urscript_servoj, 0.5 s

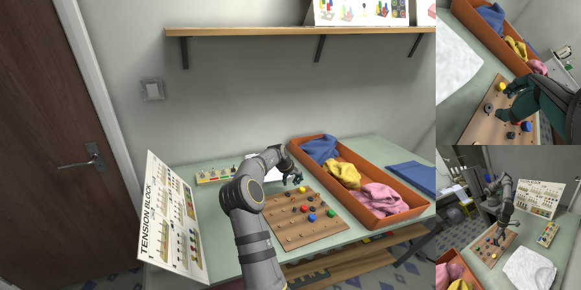R joints -8 57 -60 75 17 50 59, 499 -332 889, 1 0 -100, -11 -99 0, 33, tips 12 17 104, 20 62 106, 5 62 105. Torso joints 491. Base. Camera 25 135 1482, 80 -22 -56, -27 -96 0
servoj([-0.1364, 1.0021, -1.0491, 1.3119, 0.2962, 0.8791, 1.0340])
rq_move(152)
set_thumb([0.012, 0.017, 0.104])
set_index([0.020, 0.062, 0.106])
set_middle([0.005, 0.062, 0.105])
set_torso([0.491])
set_base([0.000, 0.000, 0.0000])

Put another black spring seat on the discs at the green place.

servoj([-0.1223, 1.0497, -1.0365, 1.3101, 0.3092, 0.8639, 1.0790])
